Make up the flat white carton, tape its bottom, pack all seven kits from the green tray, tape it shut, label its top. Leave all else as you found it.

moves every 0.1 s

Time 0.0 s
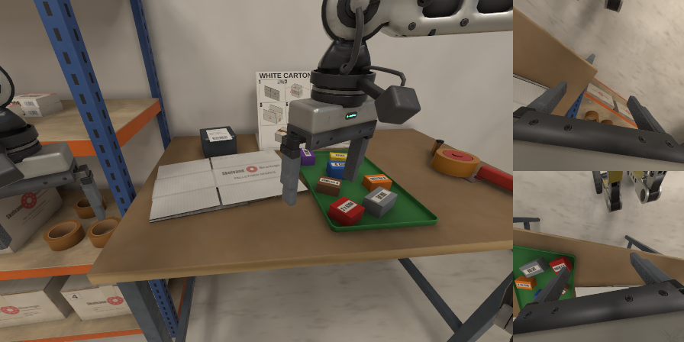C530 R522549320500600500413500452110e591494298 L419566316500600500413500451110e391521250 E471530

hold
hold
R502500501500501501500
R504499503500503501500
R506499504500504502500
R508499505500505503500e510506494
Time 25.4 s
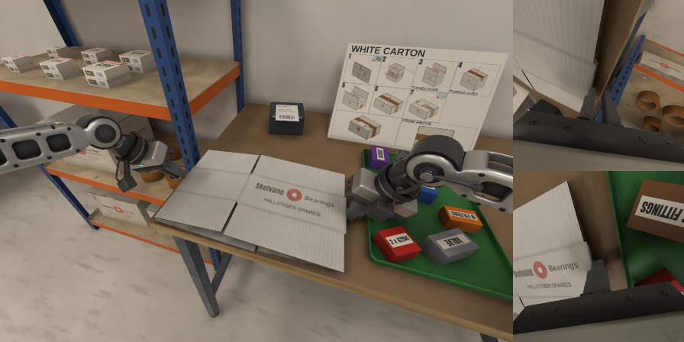C541 R550605329477594526590531470000e614548264 L448603362548582532413540528013e382542286 E510541

R496501501 L513494496491503482500
L516495494490503482514e504507504
R492500501501499503500 L516495494490504482500e505507505
R498502501500500502500 L507495498492502483521e504507504
L503492499493501482500
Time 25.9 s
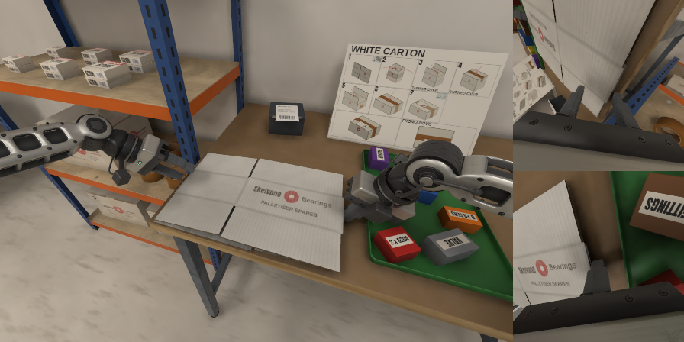C541 R549606329474593527590533471000e615549263 L452600360571568518429567523051e384546287 E510541

R499500501500500501500 L500491500493501482524
R498500501 L497491501493501482500
R497500501501500502500 L497490501494500483507
R492498502 L498492501496500487500
R487495504501500502500 L500495500498500492500e503511500
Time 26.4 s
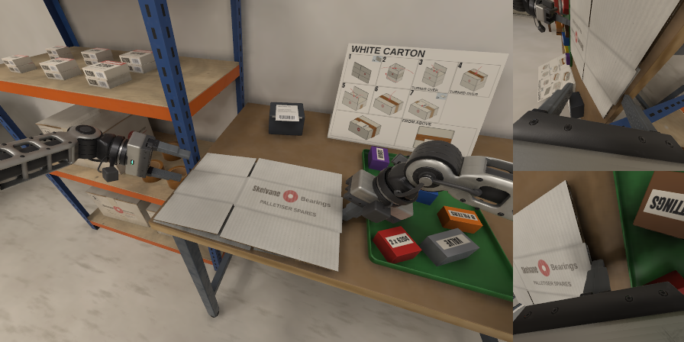C541 R548605330472592528589536471000e614549264 L452594361590542511457589514090e386552287 E510541

R487487504 L501498500499500496500e502509499
R490479503 L502500499e501505499
R490471503 L506500498e501504500
R489465503501500501500 L510500496499502499500e502505500
R489460503 L516501494e503507501
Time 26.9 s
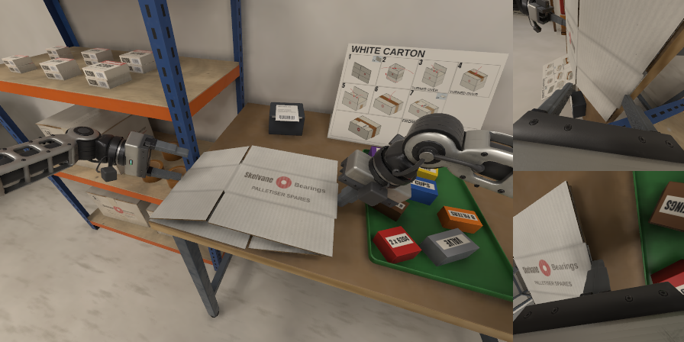C541 R543593331471591529588537471000e613545268 L452594361591540511459590513090e386554287 E510541

R489459502501500500500 L522500493498502498500
R489460502502501501500 L530500491497503497500
R490464502 L536499488497503494500
R493473502503501503500 L534495489496502488500
R495482501504501506500 L526491492494502484500e510521501
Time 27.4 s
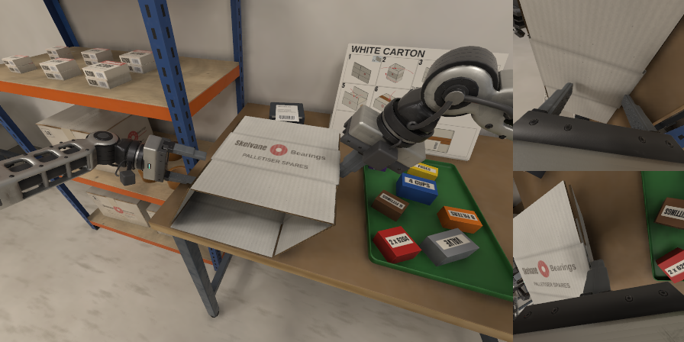C541 R539574332471590531588538471000e611538271 L464593357593536506464592511090e388558287 E510541

R496490501505501510500 L520490494494502484500e512524500
R496495501506501513510 L516490495495502485500e512522499
R496499501507501516507 L512491496496502488500e510517500
R497502501507501517503 L508493497497502490500e509514501
R497505502507501518500 L505495498498502493500e508511501
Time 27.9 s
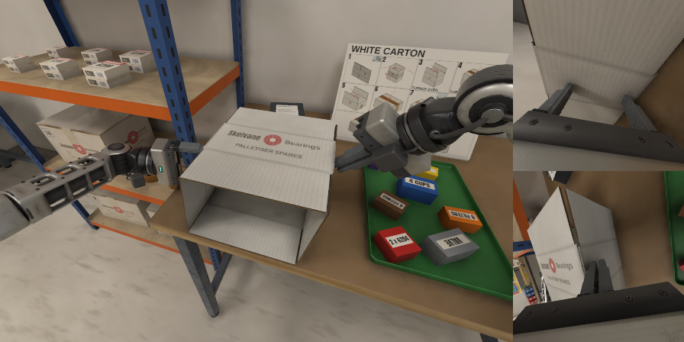C541 R537570333452578541576560475004e617543262 L472588354599512501488599503090e394568287 E510541

R496507502507501518518 L503497499498502496500e507508501
R496509501507501518500 L502498500499502497500
R494508501507500518509
R494509501507500518500 L502499499500501498500e504506500
R493508501506500518506 L502500499499501498500e505508500
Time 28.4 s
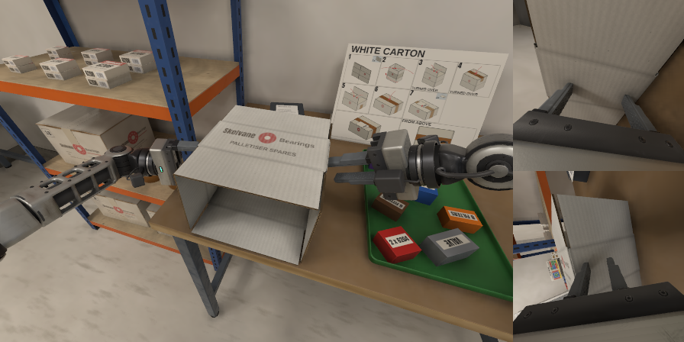C541 R535574334429548552548587485031e621552250 L472587354600503498497600501089e396572288 E510541

R492509501505500517500 L502501499499501499500e505506500
R492508502506499517506 Le505506500
R492508502506499517500 L503500499500501500500
R492507502505499518505 L503500499500501499500
R492508501505499518500 Le504505500
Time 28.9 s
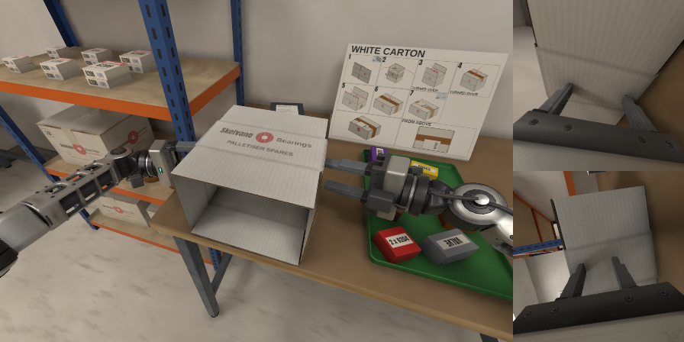C541 R533577335418516556516599495048e617568243 L472587354600500497500600500090e398575287 E510541

R494506502505500516500 L503498499500500500500
R497504503503499509500 L505486499500499500500e500504496
R500500505501497503500 L507472499500498500500e497503494
R501498505500496500500 L509464498500497501500e494498495
R501497505500496500500 L509464497500497501500e491493497
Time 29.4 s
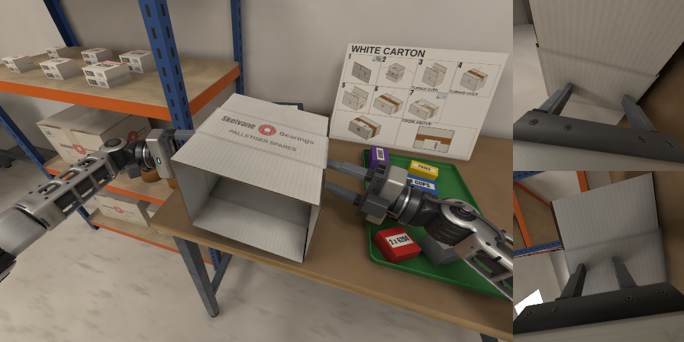C541 R533578337416500554500600500048e609580241 L473577354600500500500600499090e397576285 E510541

R500498505500496500500 L510465497501497500500e491491499
R500499505500496500500 L510467497501497500500
R499499505500496500500 L510468497500497500500
R498499506500496500500 L510469498
R498499506500495499500 L511469498500499499500
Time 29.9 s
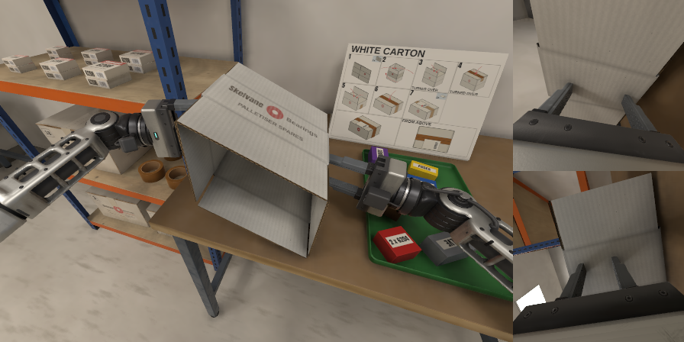C541 R534578340413500549500600500047e608580245 L478559353600501505499600500090e394571285 E510541

R497500506500494500500 L512471497
R497500506500493500500 L513472497
R496500506500493500500 L514473497
R495499506500494500500 L515475497500501500500
R496499505500494500500 L514479497e504491510
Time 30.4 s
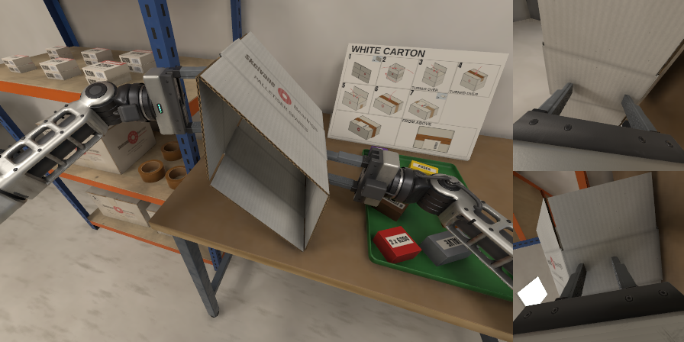C541 R532578343407500538500600500047e604580253 L485544351600501505499600500090e395566290 E510541

R503500504500493499500 L507496499500501499500e502497504
R511500503500493499500 L500515500
R514500503500494500500 L496525501
R514499503500494500500 L496526500500501500500
R513500504500493500500 L497527500
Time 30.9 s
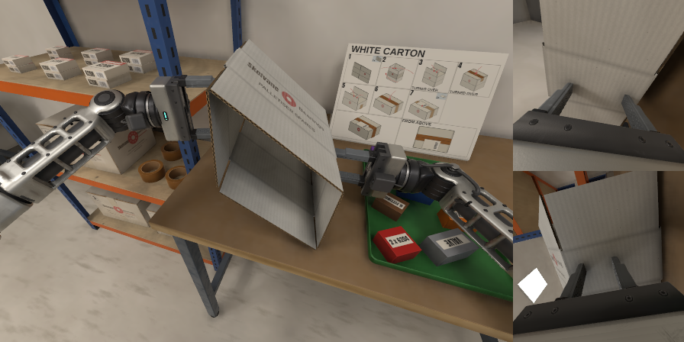C541 R537578345403500526500600500047e602578259 L486551351600500503500600500090e395569289 E510541

R512500504500493500500 L498528500
R511500504500493500500 L499529499500501500500
R510500504500494500500 L500530498
R509500504500494500500 L501531499
R507500504500494500500 L502532499500501500500
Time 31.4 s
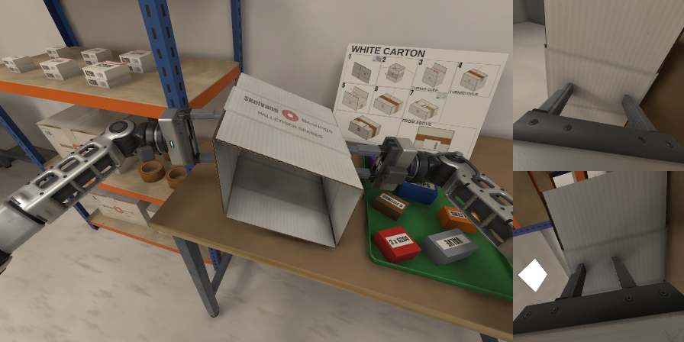C541 R544578347401500514500600500047e599574267 L485567350600500502500600500090e397575285 E510541

R504500503500495500500 L501533499500502500500e507510498
R500500501500495500500 L501534499500503500500e509509500
R498500500500496500500 L501534499500504500500e512509502
R498500500500497500500 L503532499500504500500
R497500500500498500500 L503519500
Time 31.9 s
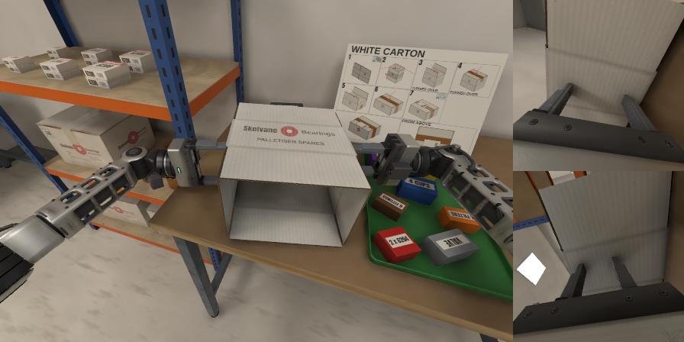C541 R546578347400500506500600500048e596571272 L484585350600500497500600500090e403581285 E510541

L503506500
hold
hold
R496489501493499501500 L503488499492500501500
R496477503485499501500 L503477499484500501500
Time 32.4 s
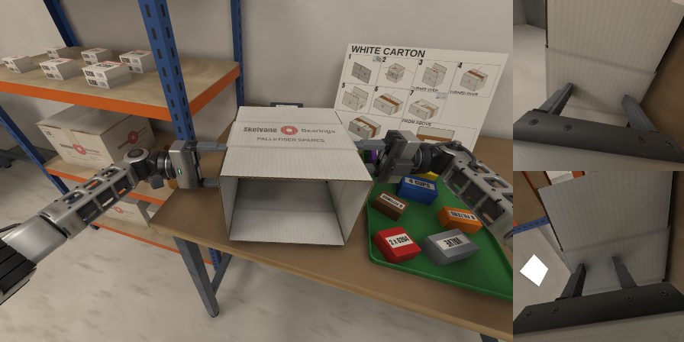C541 R546575348400500505500600493048e596570273 L484583350600500496500600492090e403580285 E510541

R496474504482500501500 L504473498482500501500
R496478504482500501500 L504475498482500501500
R496481504481500501500 L503477498482500501500
R495482504481500501500 L503480498481500501500
R496485503481499502500 L503482498481501501500
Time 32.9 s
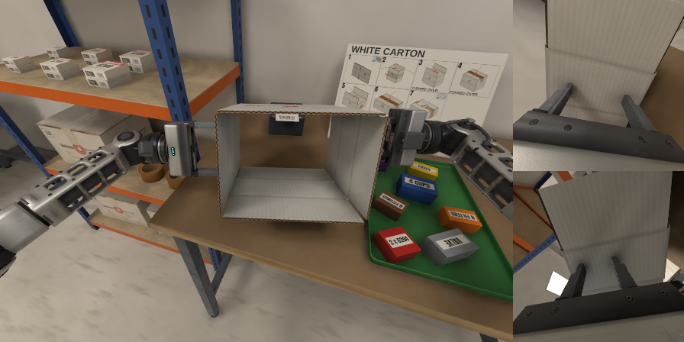C541 R546564350400501505499591459048e598564275 L484572349600500496499591459090e398575286 E510541

R496487503482499502500 L504484498482500501500e498495503
R496490503482500501500 L503486498482500501500
R495491502482500501500 L503487498481500501500
R495493502481500501500 L503488498481500501500e499497502
R496494502481500501500 L504490498482500500500e501501501
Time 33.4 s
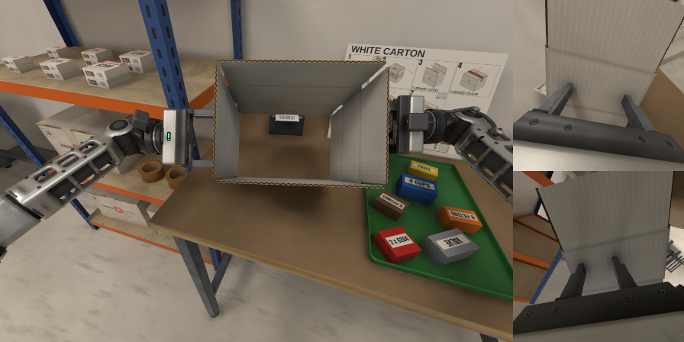C541 R546559352400501505497572431048e599561277 L484565349600500496497572431090e396572287 E510541

R496497502482500501500 L504492498482500500500e500499501
R496499502482500502500 L503494498482500501500
R495501502482500501500 L503496497481500501500
R496503501481500500500 L503498497482500501500
R496505501482501499500 L503499498482500502500e501501500
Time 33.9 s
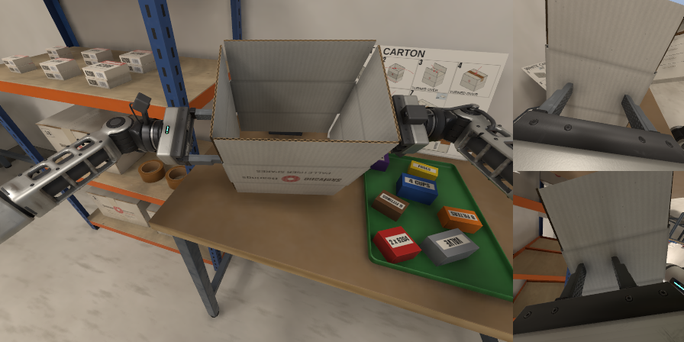C541 R546559352400502505497548412048e599559278 L484563348600500497497548412090e395570287 E510541

R496508501482502498500 L503502498483500503500
R496510501483502496500 L503505498483499504500
R496512500483502494500 L503506498483499505500
R497515500483502492500 L503509498484499506500
R497519500484502491500 L503513497485500506500
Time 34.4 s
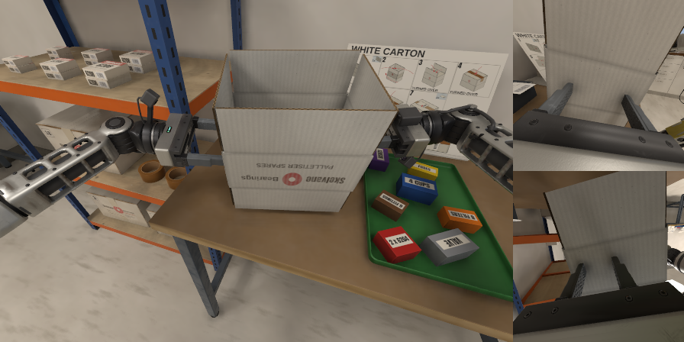C541 R547566353401514506496516401048e600557277 L484567347600508498497515401090e393568286 E510541

R496521500486502492500 L503515497487500505500
R496521500489501493500 L503516498489500505500
R496519500492501495500 L503516498493500504500
R497516500495501497500 L502513499496501502500
R501510500 L498507499
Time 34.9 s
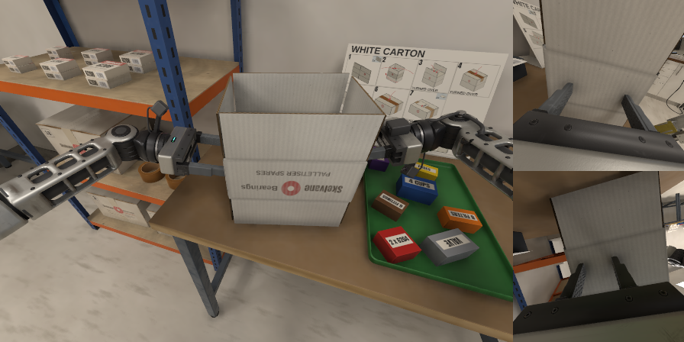C541 R547575352403524505496501400048e599557278 L484575347599514496496500400090e393568286 E510541

R507503500 L492500500499500500500
R516496499 L483495501
R521492499 L479492501
R514494499 L486494500
R505498500
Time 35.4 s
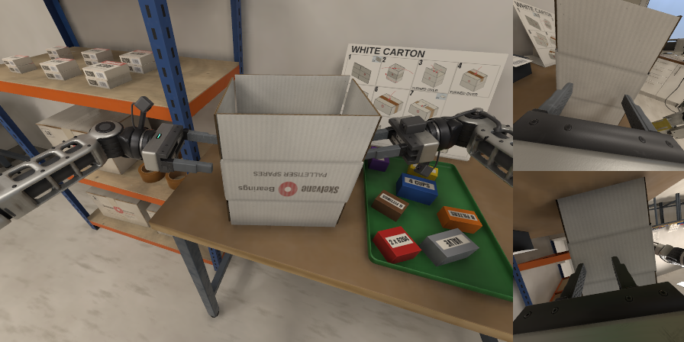C541 R554573352403524505495501400048e601555278 L477573347599514496496500400090e390566284 E510541

hold
hold
R501486496503498495500 L500497501500500501500
R504473492507496491504 L500493502500500502495
R505469490510495489500 L499491502500500503500
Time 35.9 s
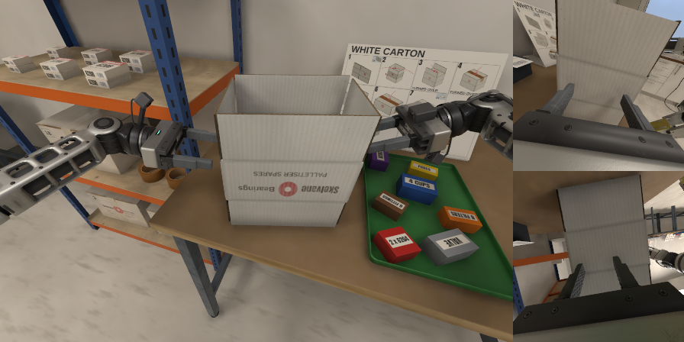C541 R555566350405532503499508400052e603551277 L477571347599515496496500400085e390565285 E510541

R505473491510494487506 L500492502500500503490
R505474492510493487500 L500493502500500503500
R505474492510493487507 L499492502500500502490
R504475492511492487500 L499492502500500502500
R504475492511492487506 L500492502500500503490
